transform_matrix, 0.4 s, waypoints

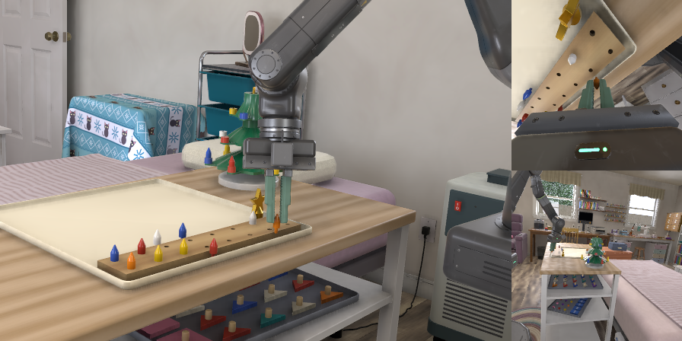R 361 311 844, -20 15 -97, -61 -80 0, 10. Base. Camera -381 1074 1158, 70 -67 -22, -68 -73 6
matrix: 0.769 -0.606 -0.201 0.361 -0.588 -0.795 0.147 0.311 -0.249 0.005 -0.969 0.844; gripper: 0.010
base: 0.000 0.000 0.000

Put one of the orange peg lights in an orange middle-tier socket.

matrix: 0.771 -0.605 -0.199 0.443 -0.587 -0.796 0.148 0.228 -0.248 0.003 -0.969 0.946; gripper: 0.008
